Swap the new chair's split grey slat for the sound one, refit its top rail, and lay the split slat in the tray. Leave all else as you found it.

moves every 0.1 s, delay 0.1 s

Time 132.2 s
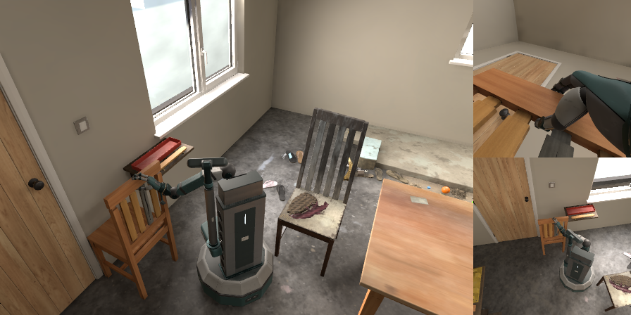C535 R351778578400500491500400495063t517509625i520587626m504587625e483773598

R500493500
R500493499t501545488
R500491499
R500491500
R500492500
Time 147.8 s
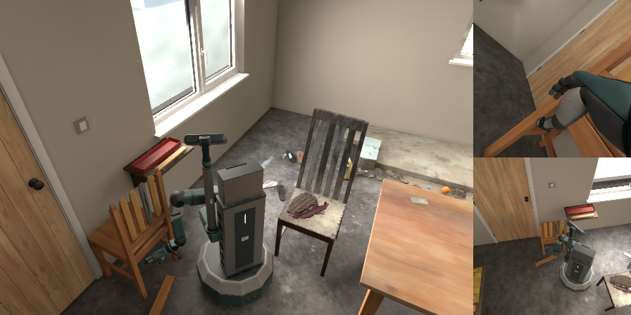C535 R360915539448585487428449454056t515511624i522582625m504583625e412797565

R501469508513495513500
R501470509514495513500
R501471509514496512500
R501470509514496512500
R501470509514497513500
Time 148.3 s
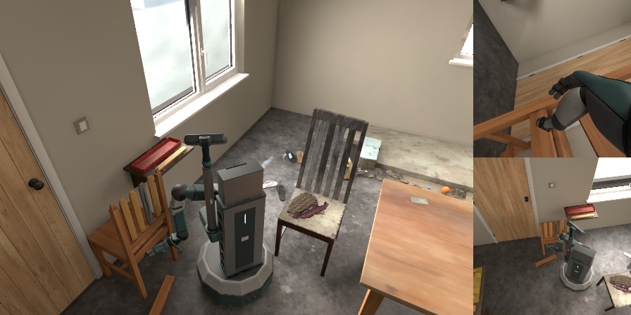C535 R360898544430571501446448434056t515511624i522582625m504583625e416786567

R500470511514497513500
R500470512515498513500
R501470515515499513500
R501471518515500513500
R500471520515501512500
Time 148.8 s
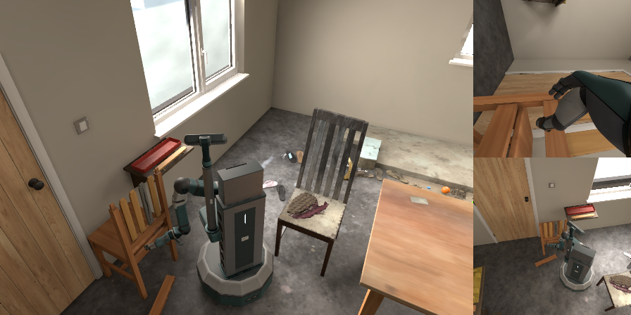C535 R360881550415551513461456419056t515511624i522582625m504583625e420776571

R500471521515502512500
R501471523515503512500
R501472525515503512500
R501472526515504511500
R500472527515505511500
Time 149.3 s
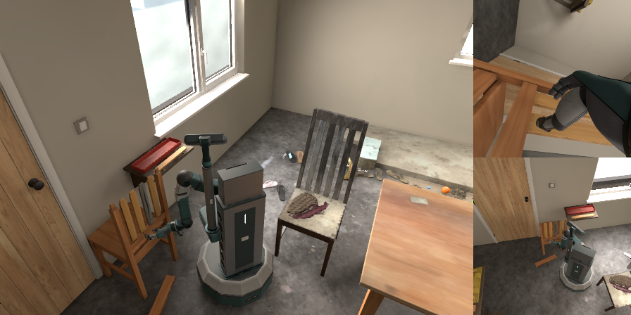C535 R360865562407525527466472410056t515511624i522582625m504583625e424768577

R500472527515505511500
R500473528515506511500
R500474527515506510500
R501477525514506508500
R500481522511506507500
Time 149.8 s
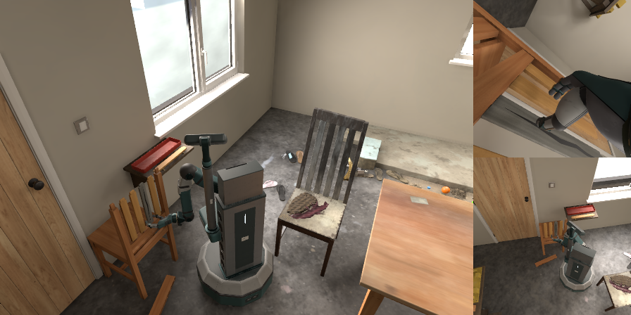C535 R360850576408498539461490408056t515511624i522582625m504583625e428761584

R500485518509505506500
R500490513506503503500
R500493508504502502500
R500496504
hold
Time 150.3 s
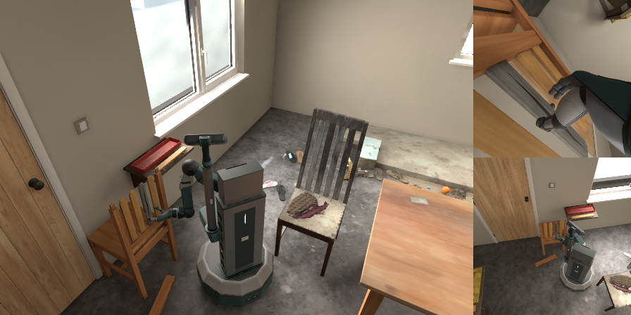C535 R361842584412484544455500411056t515511624i522582625m504583625e431758588

hold
R500500501
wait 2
R494500504500501500500
R488501507500502500500
R487502507500502500500
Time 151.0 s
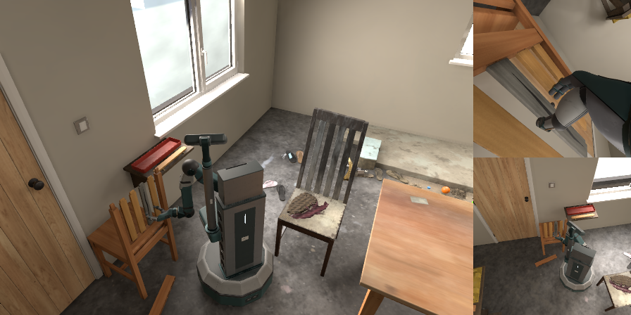C535 R360841585412483545454500411056t515511624i522582625m504583625e431758588

R489501506500502500500
R493500504
hold
hold
hold
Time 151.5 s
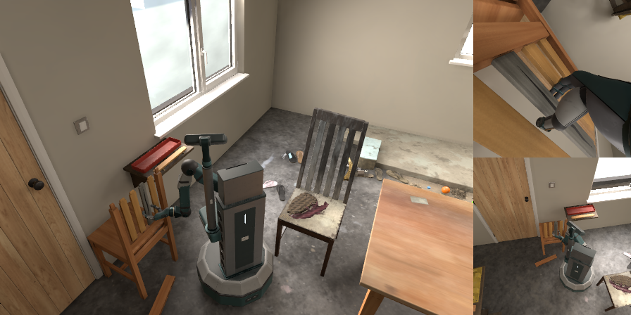C535 R355842587414483547452500412056t515511624i522582625m504583625e429759590

Rt500506500i500495500m500495500
hold
Ri500495500m500495500
Rt500504500i500496500m500495500
Rt500504500i500495500m500495500
Rm500496500
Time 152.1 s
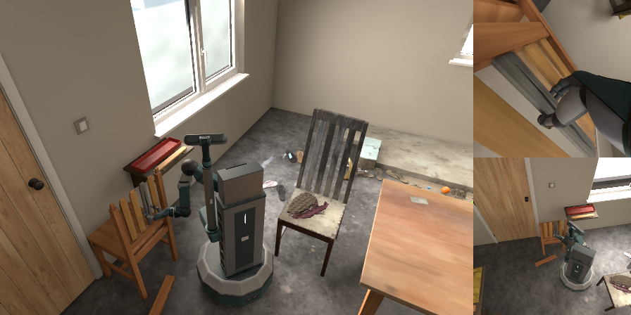C535 R355842587414483547452500412043t516518624i522576625m504576625e429759590

Rt500499500i500501500m500499500
Rt501514497i499492499m500496499
Rt502530492i499482496m500491497
Rt503540486i499474493m501487496
R500497500m501487496
R500493500t504539486i499473492m501485496
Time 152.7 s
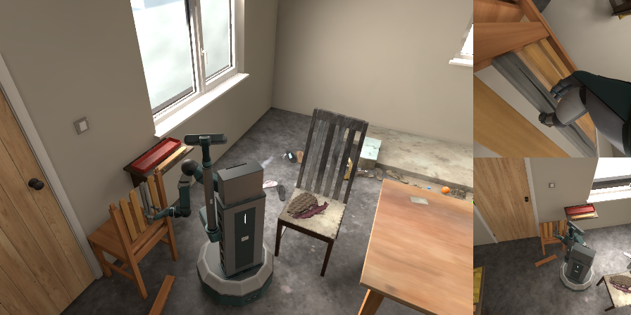C535 R355842587414483547452500412038t515521624i521574625m504574625e429759590

R501487500
R501483498t504539485
R503481492499498500500
R505479482497496501500
R506476471496493501500
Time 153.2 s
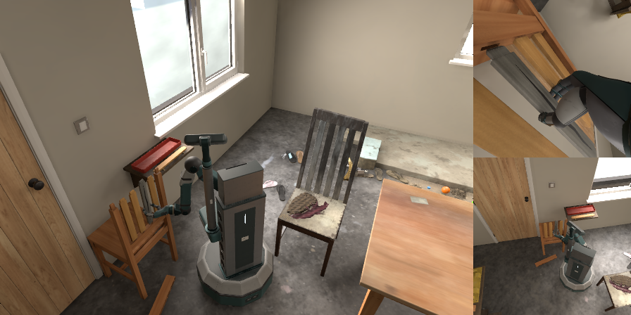C535 R355835586413484547453500412037t516521624i521573625m505573625e436754590

R506473461494490501500
R507467456493489499500
R507461456491489497500
R506453466490491494500
R503445481488494489500
